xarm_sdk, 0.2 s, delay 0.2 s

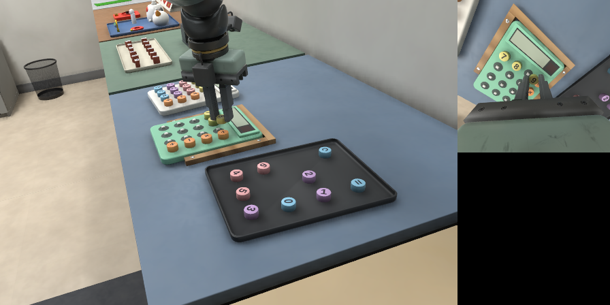R 482 587 57, 7 5 -100, 72 -70 1, 19. Camera 312 -73 369, 22 83 -51, 95 -31 -10
arm.set_servo_cartesian([482.0, 587.3, 56.7, 179.4, -4.8, 45.9])
arm.set_gripper_position(148)

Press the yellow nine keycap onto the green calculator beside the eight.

arm.set_servo_cartesian([474.6, 598.4, 53.5, 179.7, -5.2, 45.5])
arm.set_gripper_position(0)
